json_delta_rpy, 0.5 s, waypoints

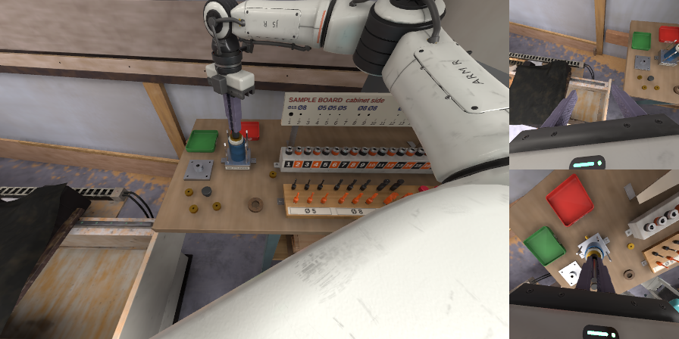R 570 -179 164, -1 0 -100, -93 -38 0, 11. L 450 310 325, 49 -9 -87, -17 -99 1, 85. Base. Head -26 50. Camera 139 -34 489, 57 -29 -77, -45 -90 0

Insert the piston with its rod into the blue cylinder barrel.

{"right": {"position": {"x": -0.1, "y": 0.0, "z": -10.8}, "grip": 0.00}, "left": {"position": {"x": -0.2, "y": 0.1, "z": 0.1}}, "base": {"forward": 0.1, "left": 0.0, "turn_left": 0.0}}
